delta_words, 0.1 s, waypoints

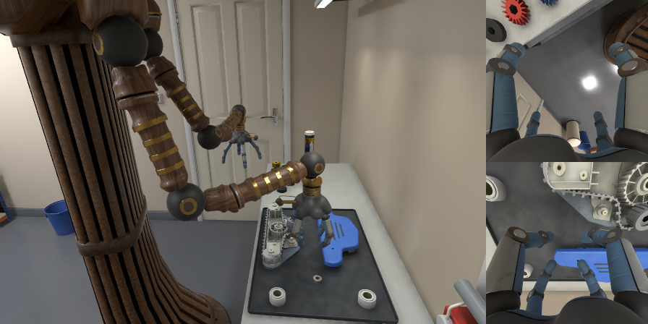R 202 656 890, 1 100 0, 80 -1 60, 73, tips 0 -47 179, 46 0 179, 0 46 179, -47 0 179. L -47 631 1651, 0 100 0, 17 0 -99, 195, tips 0 110 179, 110 0 179, 0 -110 179, -110 0 179. Base. Camera 775, -2 37 93, 100 6 0

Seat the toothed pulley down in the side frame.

R left 15 up 3 away 68 tipaway 1 open 1t500501500i500500500m500500500r500500500 L right 0 B500500500
